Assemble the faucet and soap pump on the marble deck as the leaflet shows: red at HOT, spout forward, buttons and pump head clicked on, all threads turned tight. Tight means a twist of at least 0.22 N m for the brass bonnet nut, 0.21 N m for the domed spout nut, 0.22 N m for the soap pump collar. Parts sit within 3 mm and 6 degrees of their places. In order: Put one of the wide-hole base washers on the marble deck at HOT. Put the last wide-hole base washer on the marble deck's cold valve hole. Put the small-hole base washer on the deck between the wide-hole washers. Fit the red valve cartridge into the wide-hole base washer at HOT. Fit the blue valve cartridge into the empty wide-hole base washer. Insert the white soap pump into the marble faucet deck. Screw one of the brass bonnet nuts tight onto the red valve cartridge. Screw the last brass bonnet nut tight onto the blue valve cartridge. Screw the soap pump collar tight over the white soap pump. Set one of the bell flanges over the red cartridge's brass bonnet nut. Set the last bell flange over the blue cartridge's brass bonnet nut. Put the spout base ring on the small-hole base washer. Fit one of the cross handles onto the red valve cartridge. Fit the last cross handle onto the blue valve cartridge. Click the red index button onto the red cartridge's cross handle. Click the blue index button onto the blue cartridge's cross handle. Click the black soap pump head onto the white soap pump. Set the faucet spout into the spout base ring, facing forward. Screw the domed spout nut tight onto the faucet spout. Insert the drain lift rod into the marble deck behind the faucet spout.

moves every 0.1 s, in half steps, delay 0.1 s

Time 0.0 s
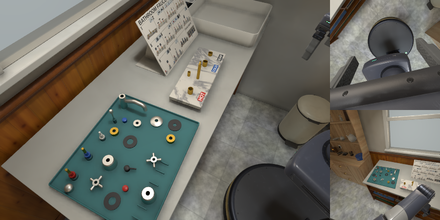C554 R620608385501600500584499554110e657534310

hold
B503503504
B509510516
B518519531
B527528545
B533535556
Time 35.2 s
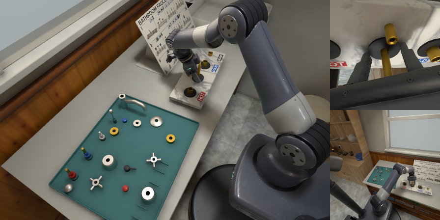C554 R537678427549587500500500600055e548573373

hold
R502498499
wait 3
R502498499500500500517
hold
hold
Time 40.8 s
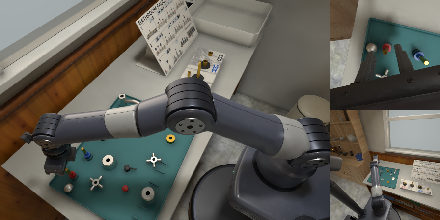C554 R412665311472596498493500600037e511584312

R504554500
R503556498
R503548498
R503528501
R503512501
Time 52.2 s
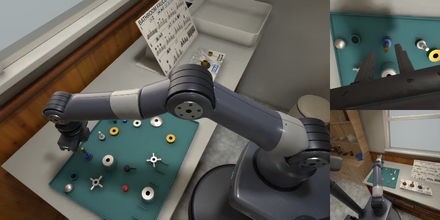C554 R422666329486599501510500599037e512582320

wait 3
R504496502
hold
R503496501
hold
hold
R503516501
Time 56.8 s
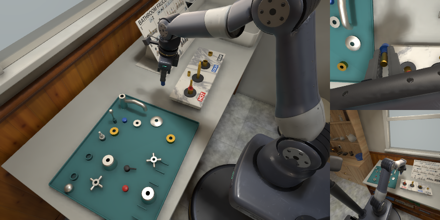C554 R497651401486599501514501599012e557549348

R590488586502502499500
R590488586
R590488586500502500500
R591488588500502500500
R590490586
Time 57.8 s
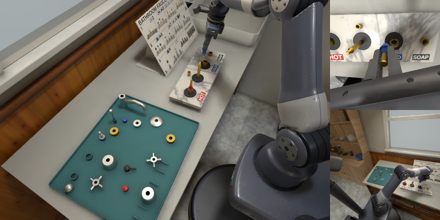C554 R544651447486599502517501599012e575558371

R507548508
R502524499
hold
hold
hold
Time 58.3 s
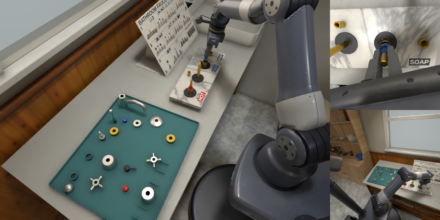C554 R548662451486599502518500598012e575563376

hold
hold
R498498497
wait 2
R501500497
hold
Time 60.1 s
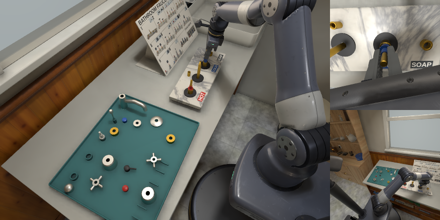C554 R547667450487599503518499598012e574564377

R501508497
R502510499
R502510499
R501510497
R499508498
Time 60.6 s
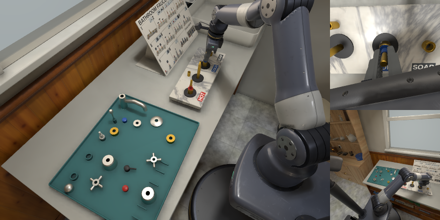C554 R547670450487599503517499598012e574565379

R499506498
hold
hold
R500498500
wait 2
R501498497
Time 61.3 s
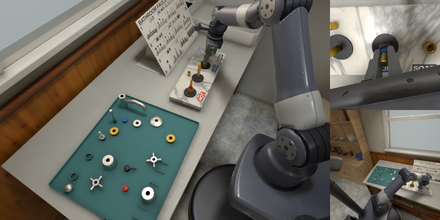C554 R547671450487599503517499598012e574566379

R501498497500500500515
hold
hold
hold
R502496499
R502482499
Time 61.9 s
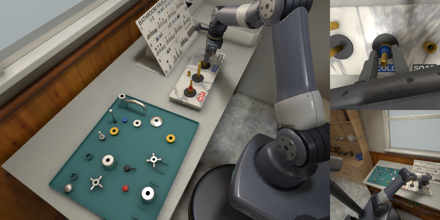C554 R547671450487599503517499598027e574566379

R502464499
R501446497
R497436495
R485424486
R469424472500498500509
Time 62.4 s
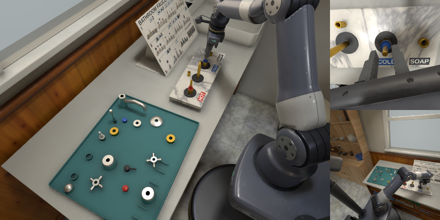C554 R547660450487599503518499598027e575561375

R443448447499498498500
R419478425
R406496416498498497500
R405504414
R406510416499498498500
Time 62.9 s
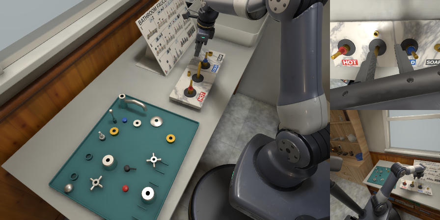C554 R530649435489599502516499599036e569553363

R406510416499498498500
R407508418498498497500
R406508416
R406508416499498498500
R406508416498498497500
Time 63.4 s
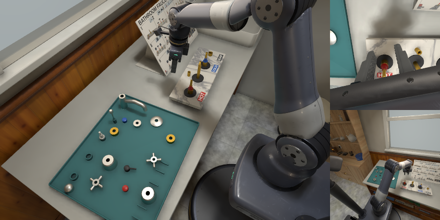C554 R504651412492600502515499599036e557552353

R406508416498498497500
R407508418499498498500
R407508418499498498500
R407506418499498498500
R407508418499498498500
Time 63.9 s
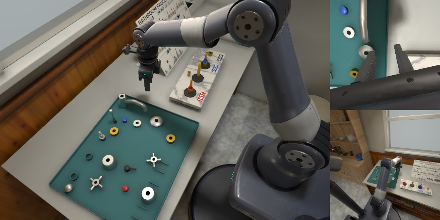C554 R477654389495600501513499599036e543556345

R407508418498498497500
R407508418498498497500
R407508418499498498500
R406510416499498498500
R409516421
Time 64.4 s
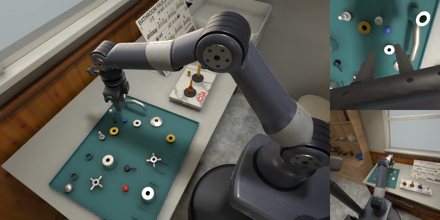C554 R451657366499600501511500599036e527566337

R423538432500498500500
R440558445500498500500
R466558469
R490544492498500501500
R501524502
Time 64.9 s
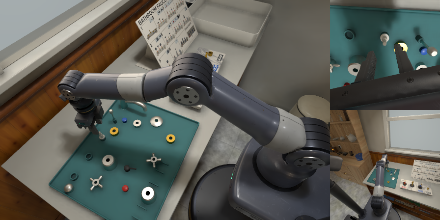C554 R432668349500600501510499599036e512584331

hold
hold
hold
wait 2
R505498504
hold
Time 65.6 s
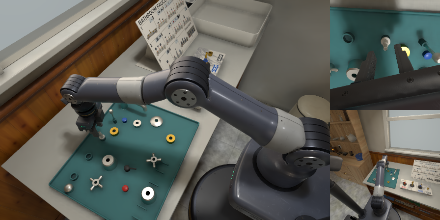C554 R432671349500600500510500599036e512586331

hold
hold
R503512501
R503530501
R504542500
R502544499
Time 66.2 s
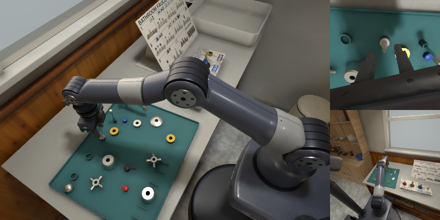C554 R433675350500600500510500599036e511587331

R502536499
R503522501
R503508501
hold
hold
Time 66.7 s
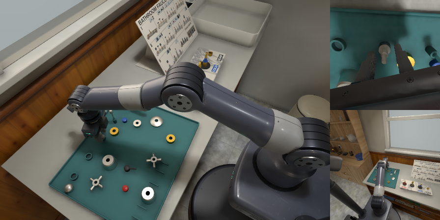C554 R433683350500600500510500599036e510591332

hold
R503498501500500500464
hold
hold
hold
hold
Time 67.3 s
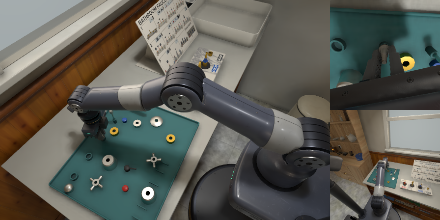C554 R433683350500600500510500599013e510591332

hold
R503486501
R503466501
R504438502
R508408505
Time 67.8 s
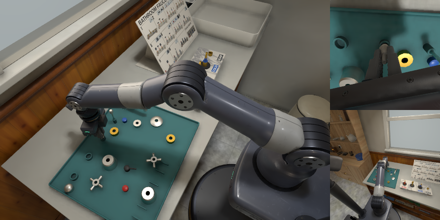C554 R433678350500600500510500599011e510589331

R527400521
R553412547500502500500
R577440571
R588470583
R593488587
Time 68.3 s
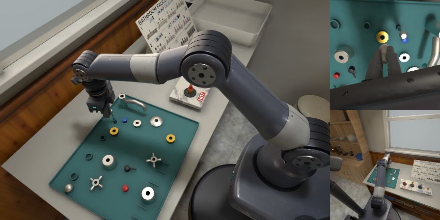C554 R445657362499600500511500599011e521573335

R594494589500502500500
R595494590
R595494590502502499500
R594492589
R593492587500502500500
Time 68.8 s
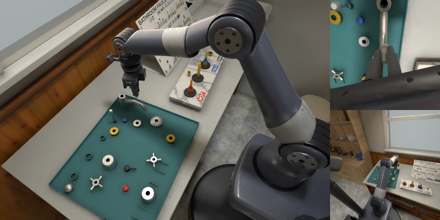C554 R470656386500600500512500599011e536561345

R593494587
R594494589
R594494589502502499500
R595494590
R594492589
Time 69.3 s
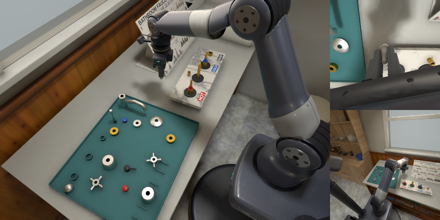C554 R496655411499600500514500599011e548557355

R591492588500502500500
R591494588
R593494587502502499500
R594494589502502499500
R592494590
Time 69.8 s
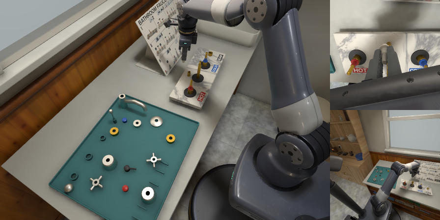C554 R521653436499600500515501599011e559559366

R591494588500502500500
R591492588
R593498587502502499500
R590504586
R580528576
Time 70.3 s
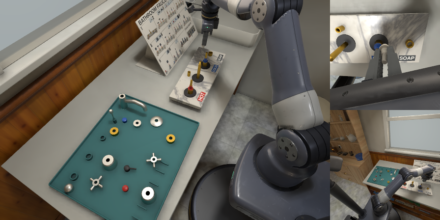C554 R546652460499600499517501599011e570569380

R559564556
R535576533
R514562512
R503536501
R499514498
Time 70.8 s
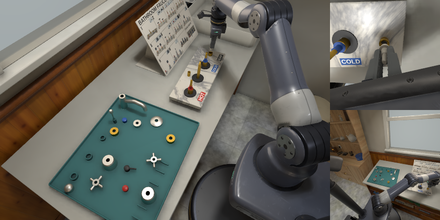C554 R558668471499600499517501599011e575583391

R499502498500502500500
hold
hold
R501498497
R500500496499500498500
R500504496
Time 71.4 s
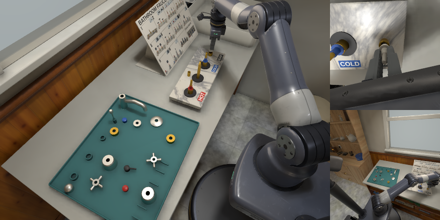C554 R558669471500600499518501598011e575584392

R500508496
R501510497
R499510498
R499510498
R499512498
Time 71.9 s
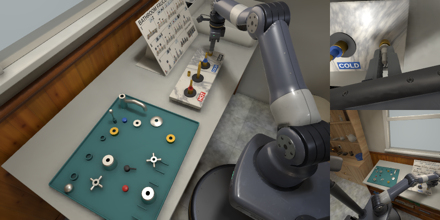C554 R558672471501600499518501598011e574585392

R499510498
R499510498
R499510498
R499508498
hold
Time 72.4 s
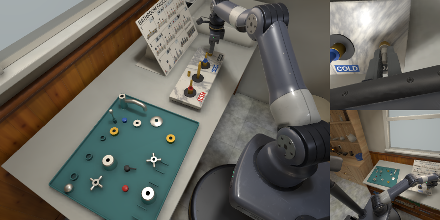C554 R558674471501600499518501598011e574586393

hold
R500498500
hold
hold
hold
R501498497500500500500
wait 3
R500498500500500500515
hold
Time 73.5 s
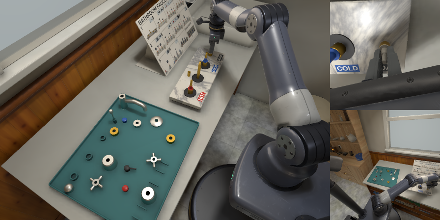C554 R558674471501600498518501598011e574586393

hold
R501498497
R501496497
R501482497
R499466498
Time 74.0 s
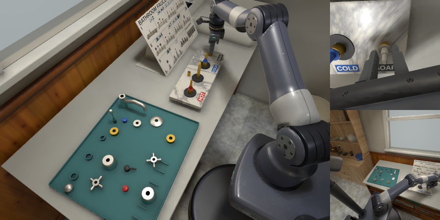C554 R557674471501600498518502598026e574587393

R500446496
R501432490
R506430455
R509444413500500500529
R504468384
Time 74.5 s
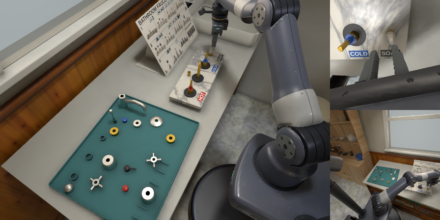C554 R558658464501600499518501598026e575577388

R497496372500502500500
R487512371
R478516369
R469516372500500500500
R458514374500502500500
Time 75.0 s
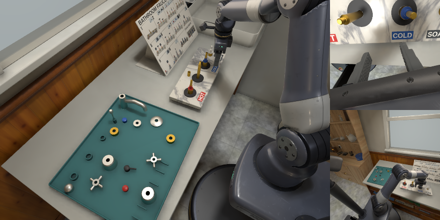C554 R555659430500600500518500598055e576553365

R451516378
R447516383
R442516386
R437514389498502501500
R431514390
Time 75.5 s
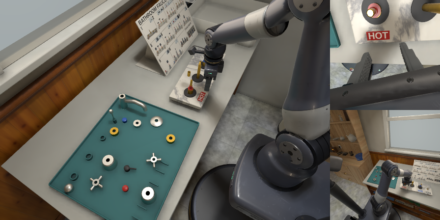C554 R540663398501600500519500598055e572544348

R428514394
R426516395498502501500
R425516396
R421514398
R419516399
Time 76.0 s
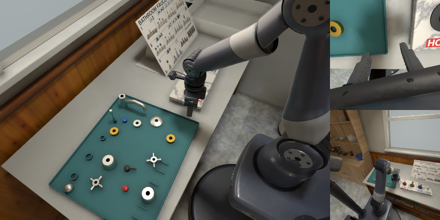C554 R520667369501600500521499598055e563542336

R422524407
R430536416498502501500
R452542447
R477542477
R492526495
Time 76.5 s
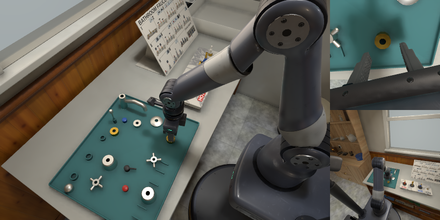C554 R503676348501600500522499598055e550546329

hold
R501500502
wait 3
R500500500
hold
R500500500
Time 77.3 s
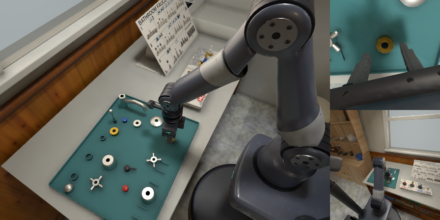C554 R502678348500600500522500598055e547548330

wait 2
R500504500501488502500
R500508500501478502500
R501510502500472500500
R501512502500472500500
R501520502500482500500
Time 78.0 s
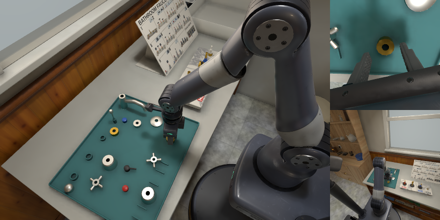C554 R502680348500600500508500600055e545549331

R501528502
R501528502
R500522500
hold
R502502499
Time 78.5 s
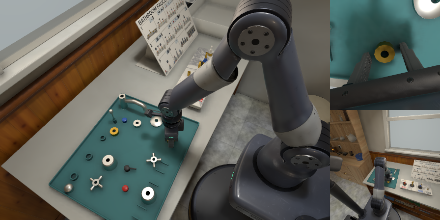C554 R502686348500600500500500600055e540553333

hold
hold
R501498502500500500460
R501498502500500500460
R503500501500500500460
R502500499500500500460
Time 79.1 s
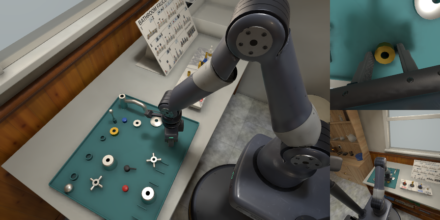C554 R502687348500600500500500600040e540553333

hold
hold
R503496501
R503478505
R507458512500502500500
R519440540500504500500
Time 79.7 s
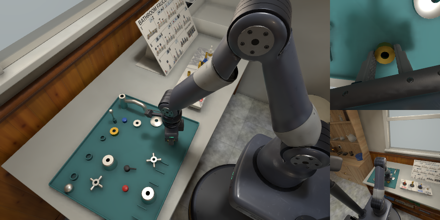C554 R502685348500600500500500600034e542552332

R532430574500506500500
R540432595500508500500
R545438604500510500500
R547442607500510500500
R545442608502510499500
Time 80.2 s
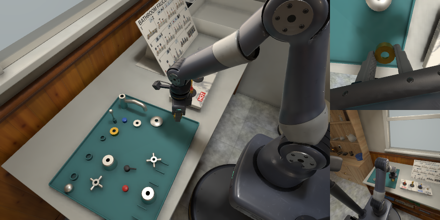C554 R510668368500600499506501600034e557544336

R545442608502510499500
R545446608502510499500
R543464605502508499500
R539488591502506499500
R524518556502504499500
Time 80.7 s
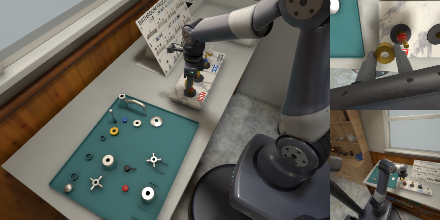C554 R522654397500600500515500599034e566544344

R509534520
R501526502
hold
hold
hold
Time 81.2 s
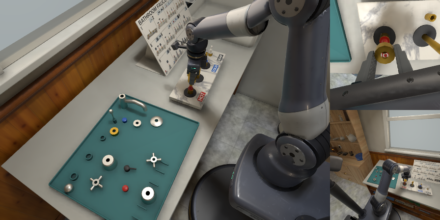C554 R526659404500600500517500599034e565547350

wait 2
R500502500
R500506500501500502500
R499508498
R501508497
R502510499
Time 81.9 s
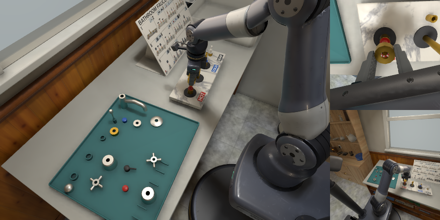C554 R525660404499600501517499599034e564547350

R503510501
R502510499
R502510499
R502510499
R500508500
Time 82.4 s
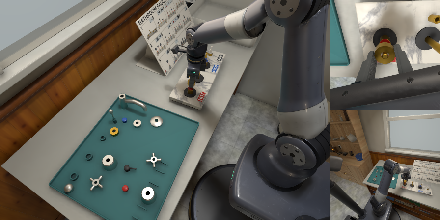C554 R525664404499600501517499599034e563548352

R500508500
R500510500
R502510499
R502510499
R502510499
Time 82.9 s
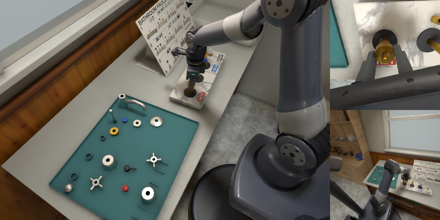C554 R525667404499600501517499599034e562549353

R502510499
R502510499
R502510499
R500508500
R500508500
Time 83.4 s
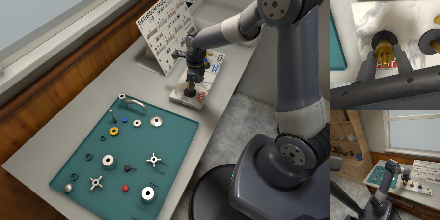C554 R525670404499600501517500599034e561550355

R502510499
R502510499
R502510499
R502508499
hold
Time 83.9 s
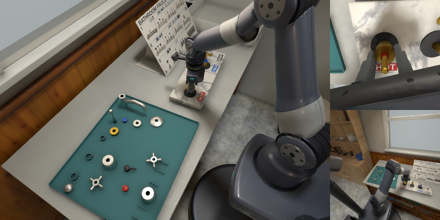C554 R525672404499600501517500599034e560552356

hold
R500504500500546500500
R500504500498592501500
R501504502498608501500
R501504502498610501500
R501504502498608501500
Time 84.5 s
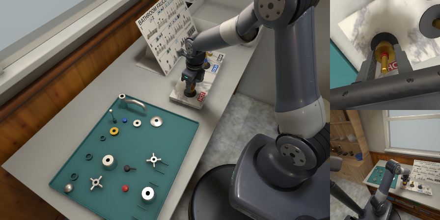C554 R525673404500600501565500576034e560552356

R501504502498610501500
R501504502499612503500
R503504501499610503500
R503504501498608504500
R503504501498610504500
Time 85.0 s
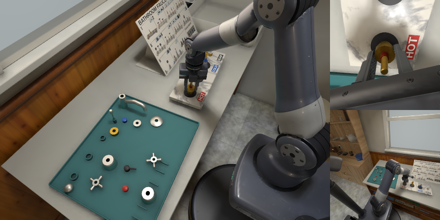C554 R525673404500600501599500484034e560552356

R503504501498610501500
R503504501498612501500
R503504501498610501500
R504504500498610501500
R504504500500610500500
